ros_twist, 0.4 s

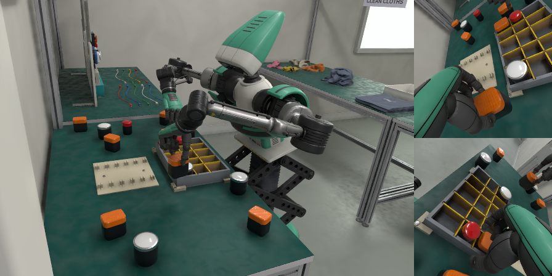R 404 -77 107, 1 0 -100, 3 100 0, 35, tips 15 12 125, 15 81 126, 6 44 73, -10 40 62, -22 39 57. L 539 267 151, 1 1 -100, -19 98 1, 24, tips 15 -19 124, 16 -72 125, 6 -44 64, -10 -41 57, -22 -41 52. Camera 864 1050 590, -43 -81 -40, -89 45 5

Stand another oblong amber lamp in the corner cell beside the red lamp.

right_twist: {linear: {x: 0.016, y: -0.150, z: 0.001}, angular: {x: -0.01, y: -0.01, z: 0.16}}
right_gripper: {position: 0.036}
right_thumb: {thumb_x: 0.000, thumb_y: 0.000, thumb_z: 0.000}
right_index: {index_x: 0.000, index_y: 0.000, index_z: 0.000}
right_middle: {middle_x: 0.000, middle_y: -0.002, middle_z: 0.003}
right_ring: {ring_x: 0.000, ring_y: -0.001, ring_z: 0.007}
right_little: {little_x: 0.002, little_y: 0.000, little_z: 0.003}
left_twist: {linear: {x: -0.217, y: -0.162, z: 0.003}, angular: {x: 0.00, y: -0.02, z: -0.33}}
left_gripper: {position: 0.010}
left_thumb: {thumb_x: 0.000, thumb_y: 0.000, thumb_z: 0.000}
left_index: {index_x: 0.000, index_y: 0.000, index_z: 0.000}
left_middle: {middle_x: 0.000, middle_y: 0.000, middle_z: 0.000}
left_ring: {ring_x: 0.001, ring_y: -0.004, ring_z: -0.002}
left_little: {little_x: 0.000, little_y: 0.000, little_z: 0.000}
